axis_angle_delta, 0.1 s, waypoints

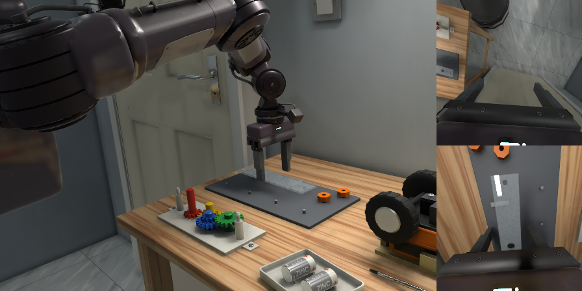R 630 -127 34, 0 0 -100, -98 22 0, 72. L 555 308 292, 0 0 -100, 0 100 0, 110. Base. Camera -135 -656 373, 71 65 -28, 65 -75 -9

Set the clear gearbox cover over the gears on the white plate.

right position: 0.0 0.0 -1.3; rotation: -0.16 -0.88 0.45 0.1
left position: 0.1 -0.1 0.0; rotation: 0.67 -0.73 0.12 0.1
base: 0.0 0.0 0.0
